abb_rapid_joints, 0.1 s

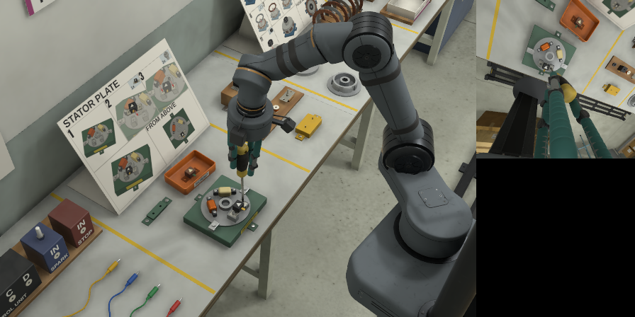R joints 33 -65 20 106 -21 59 -57, 506 89 205, 9 -2 -100, 97 -23 9, 38. Torso joints 770. Base. Camera -126 826 1274, 45 -51 -73, -74 -67 1
MoveAbsJ [33.0,-65.1,19.6,106.0,-20.6,59.2,-57.5], vmax, fine, tool0;
g_MoveTo 37.9;
Set_torso [770.4];
Set_base [0.0,0.0,0.0];

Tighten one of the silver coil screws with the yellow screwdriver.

MoveAbsJ [30.2,-62.2,20.5,104.7,-21.9,62.2,-30.3], vmax, fine, tool0;
g_MoveTo 22.2;
Set_base [0.0,-0.1,0.0];
